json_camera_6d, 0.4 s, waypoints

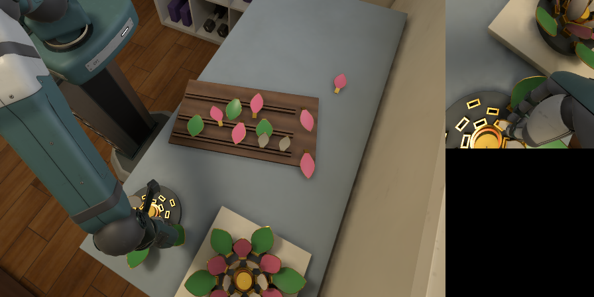R -173 195 592, -44 -1 90, 66 67 34, 0, tips 15 41 124, 21 54 125, 4 55 125. Base. Camera 710, -4 -39 -92
{"arm": {"position": [-0.173, 0.195, 0.592], "rotation": [0.604, -0.744, 0.285, 0.663, 0.668, 0.338], "gripper": 0.000, "thumb": [0.015, 0.041, 0.124], "index": [0.021, 0.054, 0.125], "middle": [0.004, 0.055, 0.125]}, "base": [0.000, 0.000, 0.000]}

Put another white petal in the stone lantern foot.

{"arm": {"position": [-0.176, 0.195, 0.597], "rotation": [0.598, -0.749, 0.285, 0.665, 0.662, 0.346], "gripper": 0.000, "thumb": [0.016, 0.046, 0.123], "index": [0.021, 0.050, 0.123], "middle": [0.004, 0.054, 0.125]}, "base": [0.000, 0.000, 0.000]}
